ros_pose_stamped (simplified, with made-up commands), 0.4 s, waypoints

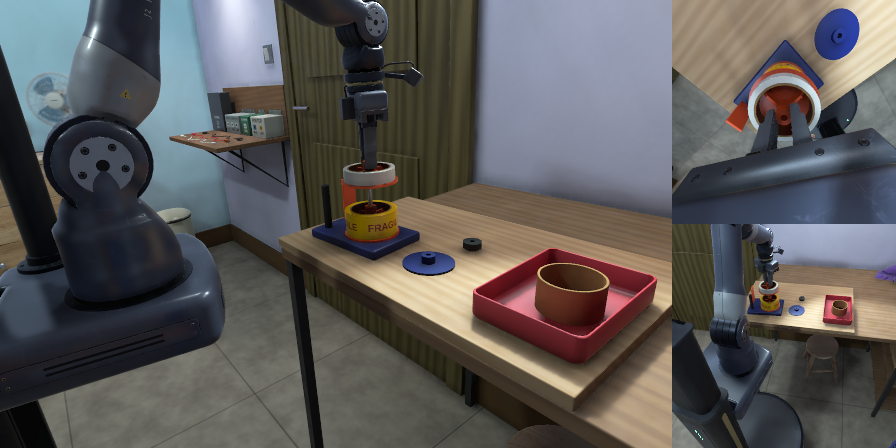R 479 58 979, 0 0 -100, -24 -97 0, 19. Base. Camera 118 -603 1134, 37 86 -34, 90 -42 -8
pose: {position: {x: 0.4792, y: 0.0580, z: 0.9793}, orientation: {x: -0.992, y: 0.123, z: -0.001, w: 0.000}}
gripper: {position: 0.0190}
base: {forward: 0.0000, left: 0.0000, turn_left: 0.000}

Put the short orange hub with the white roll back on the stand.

pose: {position: {x: 0.4792, y: 0.0581, z: 0.9385}, orientation: {x: -0.992, y: 0.124, z: 0.001, w: 0.000}}
gripper: {position: 0.0000}
base: {forward: 0.0000, left: 0.0001, turn_left: 0.000}
